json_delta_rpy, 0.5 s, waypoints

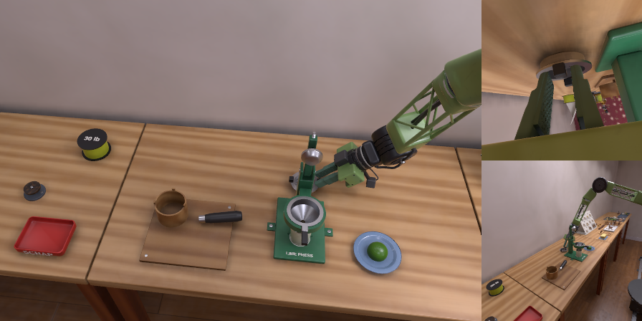R 1010 -31 30, 38 60 -71, -85 53 0, 24. Base. Camera 439 476 953, 60 -28 -75, -43 -90 -1

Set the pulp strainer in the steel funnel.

{"arm": {"position": {"x": 1.6, "y": 3.1, "z": -3.2}, "rotation": {"roll": 0.0, "pitch": -0.1, "yaw": 0.0}, "grip": 0.00}, "base": {"forward": -0.1, "left": 0.0, "turn_left": 0.0}}
